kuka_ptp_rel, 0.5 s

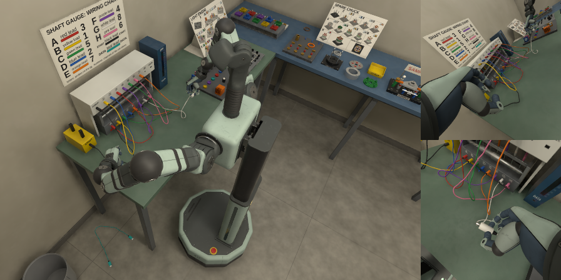R joints 145 17 -33 124 -36 -16 -16, 375 -277 1016, -38 43 -82, 92 7 -39, 3, tips 14 28 90, 16 47 91, 6 38 53, -8 36 47. L joints 169 45 -38 118 -38 -36 -70, 394 301 1102, 5 -41 -91, -67 66 -34, 14, tips 14 -21 90, 14 -58 91, 6 -37 62, -8 -34 55. Torso joints 807. Base. Camera -178 748 2106, 23 -57 -79, -88 -47 8

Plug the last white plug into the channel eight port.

R: PTP_REL {A1 5.79, A2 -3.58, A3 -0.26, A4 2.25, A5 4.43, A6 1.57, A7 19.23}
R: GRIP(0.0)
R: SET_thumb({thumb_x 1.2, thumb_y 0.3, thumb_z 0.7})
R: SET_index({index_x 0.8, index_y -0.7, index_z -1.6})
L: PTP_REL {A1 -0.05, A2 -0.01, A3 0.09, A4 -0.01, A5 0.03, A6 0.04, A7 0.03}
L: GRIP(13.4)
